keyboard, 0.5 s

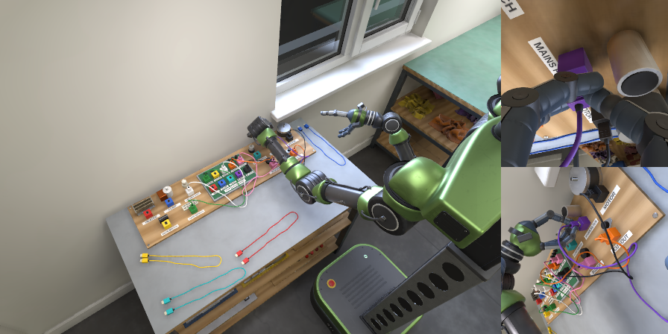R 346 969 974, -70 63 35, 64 76 -10, 126, tips 0 -75 146, 12 74 146, -12 74 146. L 84 1132 1024, 35 93 15, -16 -10 98, 0, tips 0 7 143, 12 6 141, -12 -17 147. Base. Camera 1995, -1 79 61, 100 2 0

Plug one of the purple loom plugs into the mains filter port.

L> d3 f5 w2 k5 e1 j5
